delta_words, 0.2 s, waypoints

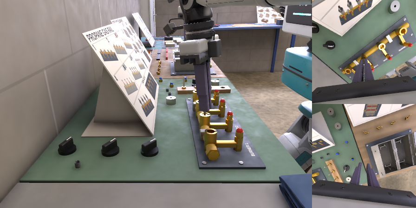R 141 169 1112, 0 100 0, 49 1 87, 19. L 117 236 569, 11 99 -6, 54 -1 84, 5. Base. Camera 316, -1 37 93, 100 3 0

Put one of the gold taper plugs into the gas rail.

R right 0 L down 1 tipaway 0 open 15
